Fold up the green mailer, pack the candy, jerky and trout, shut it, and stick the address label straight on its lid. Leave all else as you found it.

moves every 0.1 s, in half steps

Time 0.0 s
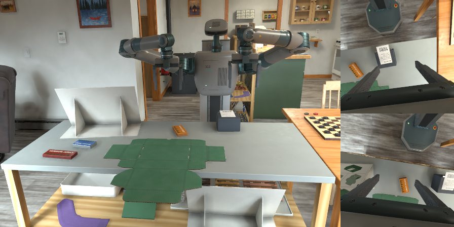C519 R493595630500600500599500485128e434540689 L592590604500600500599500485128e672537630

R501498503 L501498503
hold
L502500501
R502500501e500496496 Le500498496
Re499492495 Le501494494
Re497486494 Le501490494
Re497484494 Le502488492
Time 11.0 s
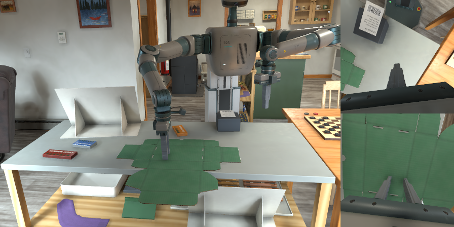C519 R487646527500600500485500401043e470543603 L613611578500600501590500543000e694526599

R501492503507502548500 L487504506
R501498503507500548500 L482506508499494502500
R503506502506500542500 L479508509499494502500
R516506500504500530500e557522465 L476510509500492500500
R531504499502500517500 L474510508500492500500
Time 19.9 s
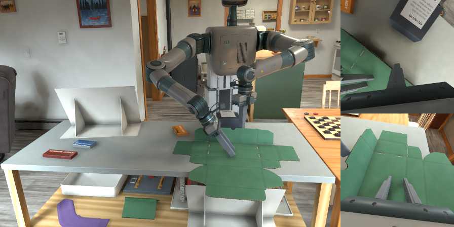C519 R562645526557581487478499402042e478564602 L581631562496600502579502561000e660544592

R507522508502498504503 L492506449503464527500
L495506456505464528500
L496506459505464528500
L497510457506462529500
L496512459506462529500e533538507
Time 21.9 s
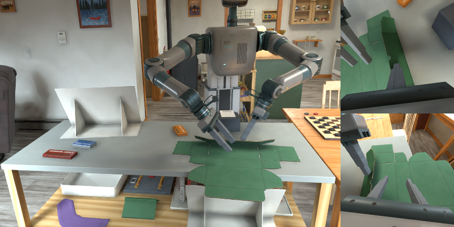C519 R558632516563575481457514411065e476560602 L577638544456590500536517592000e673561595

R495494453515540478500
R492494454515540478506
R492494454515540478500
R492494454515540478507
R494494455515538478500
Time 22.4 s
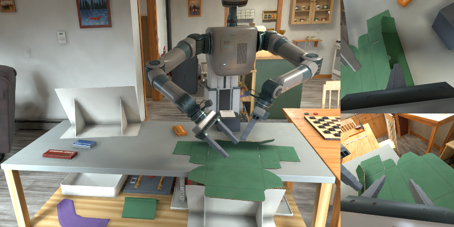C519 R556631506567567470437531429084e477563602 L577638544456590500536517592000e673561595

R494494455513540477506
R494494455513540477500
R492494454513540477506
R495494453515540478500
R494494455514538480504
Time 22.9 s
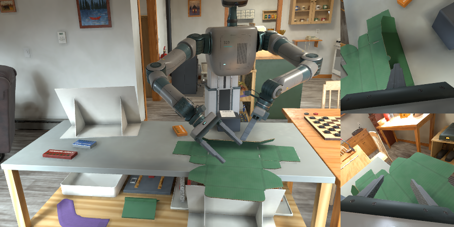C519 R554630496568560457427549452096e479566601 L577638544456590500536517592000e673561595

R495496460512534484500
R495496469510526487500
R497496482505518491500
hold
hold
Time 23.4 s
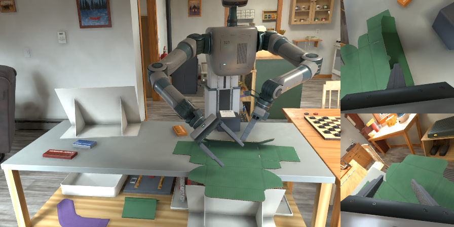C519 R553630490565557450425558469100e480566600 L577638544456590500536517592000e673561595

hold
R502498501500500500500
hold
hold
hold
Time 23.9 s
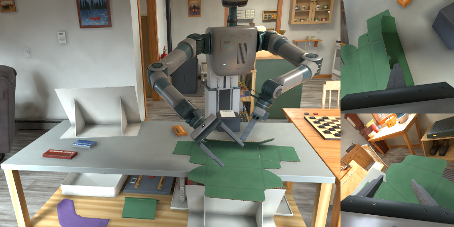C519 R553630490565557449425558469100e480566600 L577638544456590500536517592000e673561595

hold
hold
L504512505
hold
hold
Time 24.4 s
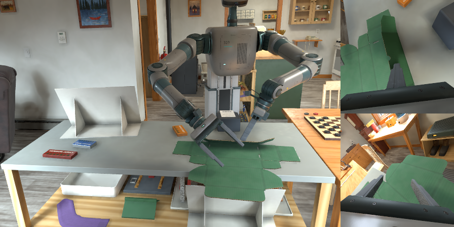C519 R553630490565557449425558469100e480566600 L577638544456590500536517592000e673561595

hold
hold
hold
hold
hold
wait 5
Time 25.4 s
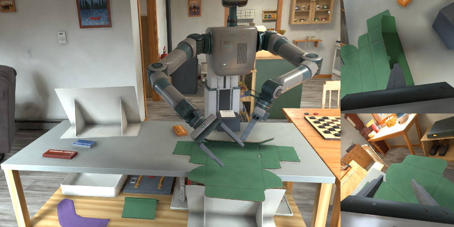C519 R553630490565557449425558469100e480566600 L577638544456590500536517592000e673561595

hold
hold
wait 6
R502496504
hold
hold
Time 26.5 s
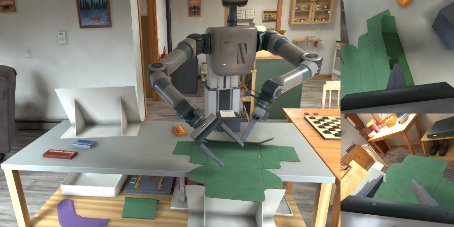C519 R553630490565557449425558469100e480566601 L577638544456590500536517592000e673561595

hold
hold
hold
hold
hold
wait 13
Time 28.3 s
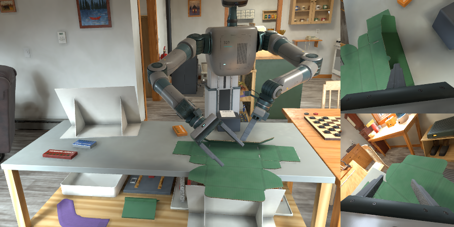C519 R553629490565557449425558469100e480566601 L577639544456590500536517592000e673561595

hold
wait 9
L505508507
L507492516
L509474528
L513460549
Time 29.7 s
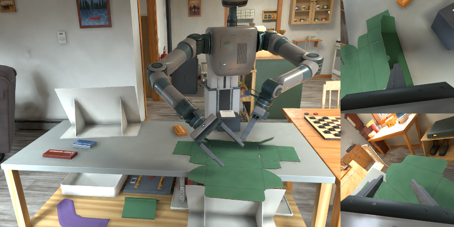C519 R553630490565557449425558469100e480566601 L577637545456590500536517592000e674560595

L516452564
L519454571504498500500
R502496504 L522458563508494502500e544472504
L521460540516488504500e532482504
L522462515524482507500
